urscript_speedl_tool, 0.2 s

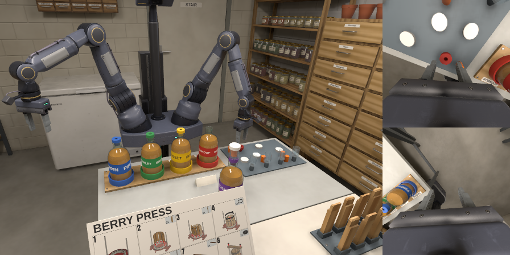R -595 415 835, 0 100 0, -99 0 16, 60. L 290 621 1146, 0 100 0, -76 0 -65, 50. Base. Camera 1447, 1 43 90, 100 -2 0

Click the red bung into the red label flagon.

speedl(in_tool([0.000, 0.000, 0.000, 0.00, 0.00, 0.00]), a=5) # right
rq_move(115) # right
speedl(in_tool([-0.002, 0.000, 0.057, 0.00, 0.00, 0.00]), a=5) # left
rq_move(140) # left
set_base([0.000, 0.000, 0.00])
